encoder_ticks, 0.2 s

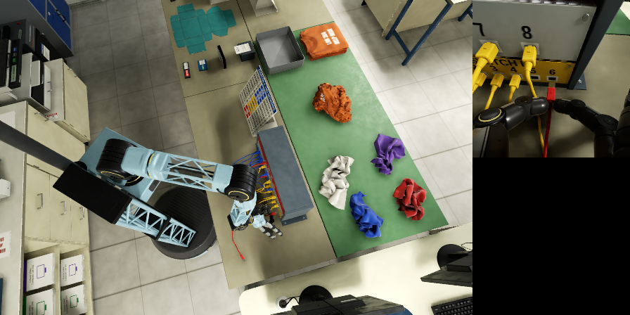R joints 72 86 -11 102 -33 -62 97, 269 -627 45, 54 -53 -65, -70 -71 -1, 6, tips 0 -16 159, 30 124 157, 0 13 161, -30 126 155. Torso joints 850. Camera -26 -639 1659, 30 22 -93, 48 -88 -5
2866,3030,1926,3211,1677,1342,3149,6,0,-16,159,30,124,157,0,13,161,-30,126,155,850

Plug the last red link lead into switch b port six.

2864,3032,1928,3204,1682,1344,3147,0,0,-7,153,30,126,156,0,1,154,-30,126,155,850
